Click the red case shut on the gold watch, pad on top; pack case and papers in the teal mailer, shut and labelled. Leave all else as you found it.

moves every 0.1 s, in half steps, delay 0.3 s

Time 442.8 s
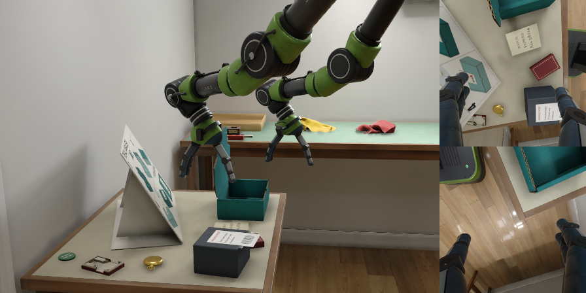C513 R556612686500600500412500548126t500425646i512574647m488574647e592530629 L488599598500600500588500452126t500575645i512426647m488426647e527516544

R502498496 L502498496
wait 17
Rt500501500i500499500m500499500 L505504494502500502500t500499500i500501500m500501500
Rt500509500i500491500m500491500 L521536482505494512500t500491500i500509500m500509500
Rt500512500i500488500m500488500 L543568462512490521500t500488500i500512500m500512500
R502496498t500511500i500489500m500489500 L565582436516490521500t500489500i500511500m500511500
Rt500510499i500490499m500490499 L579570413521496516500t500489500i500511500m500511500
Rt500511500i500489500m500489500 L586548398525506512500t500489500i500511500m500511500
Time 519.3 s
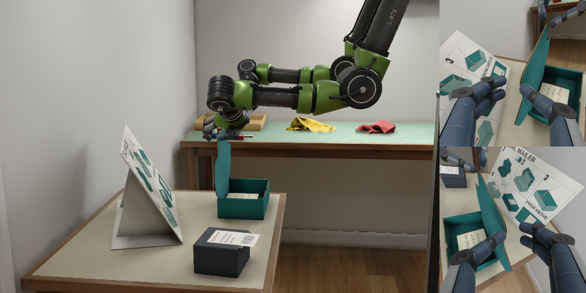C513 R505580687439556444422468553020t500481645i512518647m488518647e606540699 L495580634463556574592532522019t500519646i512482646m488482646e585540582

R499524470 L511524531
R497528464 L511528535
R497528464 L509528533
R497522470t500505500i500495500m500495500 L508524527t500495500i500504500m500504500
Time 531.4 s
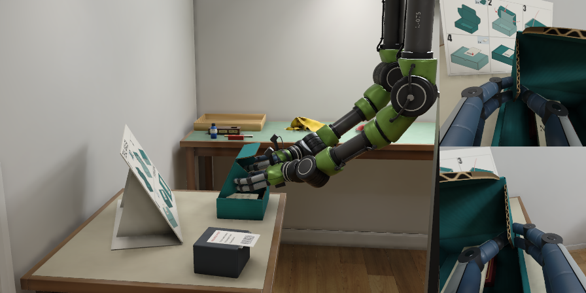C513 R521618681405524521522502598000t500492645i512506646m488506645e640545689 L512617634404525515514497599000t500509645i512494645m488495645e618545579

Rt500514493i500488495m500489495
Rt500503499i500498499m500498499
Rt500499500i500501500m500501500
Rt500498500i500503500m500503500
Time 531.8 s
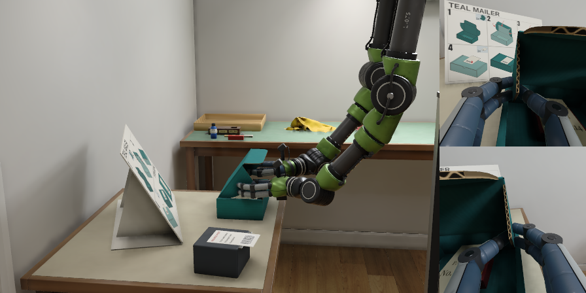C513 R522621681402506517517499598000t500492645i512505646m488506645e627545689 L513621633402507519519500598000t500509645i512494645m488495645e607544585

Rt500497500i500503500m500503500
Rt500497500i500503500m500503500
Ri500504500m500503500
Rt500498500i500505500m500502501
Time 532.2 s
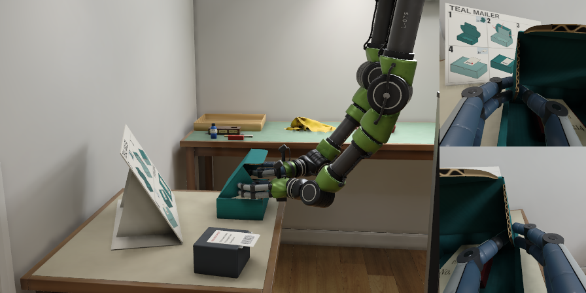C513 R523621682402506517517499598002t500489645i512508647m488509645e626545689 L513621633402506519519500598000t500509645i512494645m488495646e606544585

Rm500502501
Rt500498500m500502501
hold
R502498500
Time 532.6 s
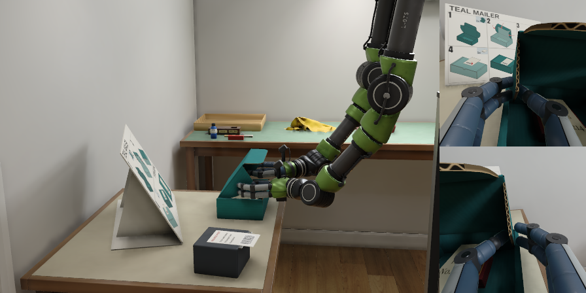C513 R523621681402506517517499598009t500486645i512512646m488512646e626545689 L513620633402506519519500598000t500509645i512494645m488495646e606544585

hold
hold
Rm500501500
hold
Lt500477487i500516492m500518490
R504498500
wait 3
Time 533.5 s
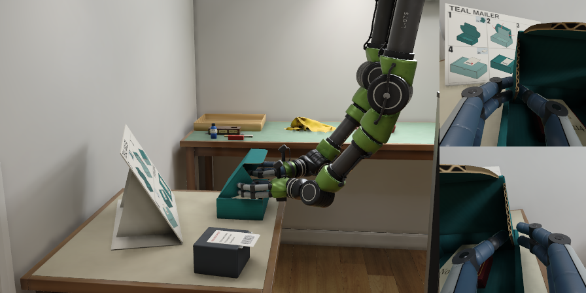C513 R523621681402505517517499598012t500485645i512514647m488514646e627545689 L513620633402506519519500598000t500509645i512494645m488495645e606544585

R528498496t500497500i500503500m500503500
R553496491500498500500t500489500i500511500m500511500
R579488483502492500500t500487500i500514500m500514500
R586476475506484499500i500511500m500511500
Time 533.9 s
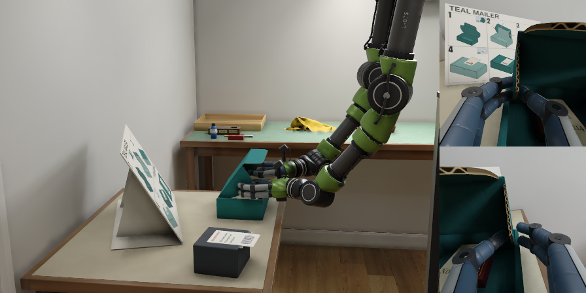C513 R523621681402505517517499599012t500485645i512514647m488514646e627545689 L513620633402506519519500598000t500509645i512494645m488495645e606544585

R585462465514474501500
R579450455522464504500t500498500
R564442448535456507500 L502500500
R551438443541450511500
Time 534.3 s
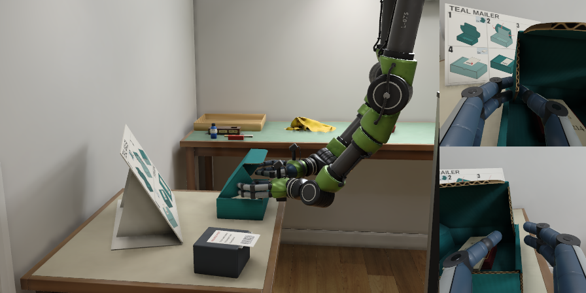C513 R533619679401506514514498599036t500473645i512526647m488526646e640545689 L513620633402506519519500598000t500509645i512494645m488495645e606544585

R533438443547446512500
R519440444549442512500
R502442450551440510500
R486442455552438504500
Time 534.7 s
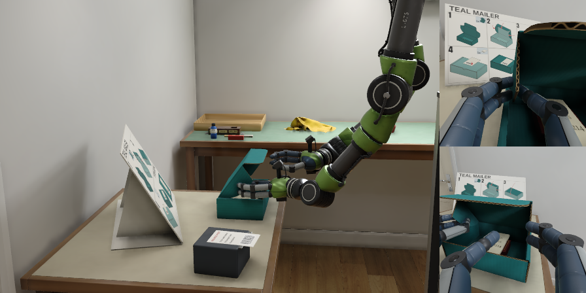C513 R544610670400503492492481598039t500471645i512528647m488528646e657543687 L513620633402506519519500598000t500509645i512494645m488495645e606544585

R467444467554438493500
R452446476557440485500
R437452487558448475500
R429458494562454469500
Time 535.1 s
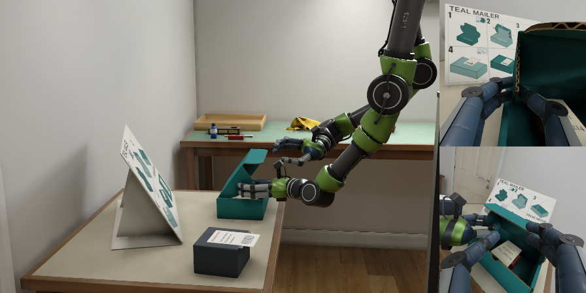C513 R545599660410506457460452578040t500471645i512528647m488528646e659542684 L513620633402506519519500598000t500509645i512494645m488495645e606544585

R424468498565460466500
R422476499569464466500
R423484496570466468500
R431492494568468470500
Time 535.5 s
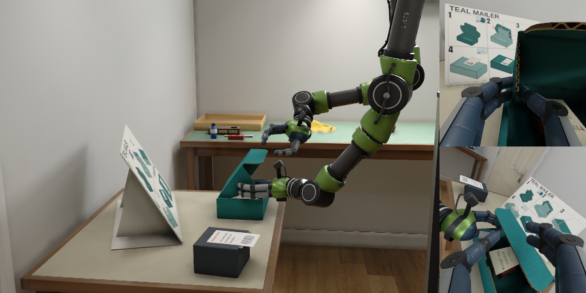C513 R537593657426530439436440548040t500471645i512528647m488528646e649544687 L513620633402506519519500598000t500509645i512494645m488495645e606544585

R457512494548476472500
R483534493524486474500
R498550498505496469500
R498552500497498466500
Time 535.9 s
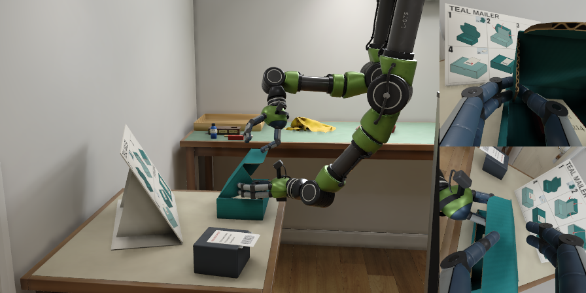C513 R524591657450568446418443505040t500471645i512528647m488528646e621544688 L513621633402506519519500598000t500509645i512494645m488495645e606544585

R490550503495500464500
R486546503493500464500t500498501
R480540504493500468500t500497501
R480534504496500472500
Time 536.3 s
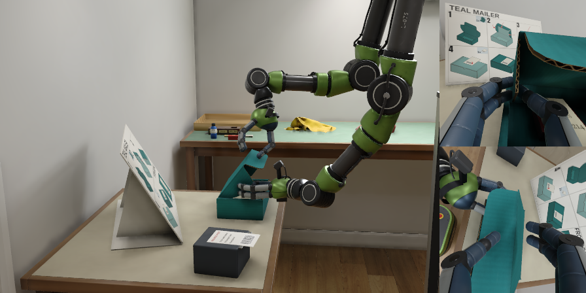C513 R522598656463577449410456499038t500473645i512528647m488528646e614542688 L514621633402506519519501598000t500509645i512495645m488495645e606544585

R480524504496500480500
R484518503i500496500m500496500
Rt500507498i500495499m500496499
Ri500496499
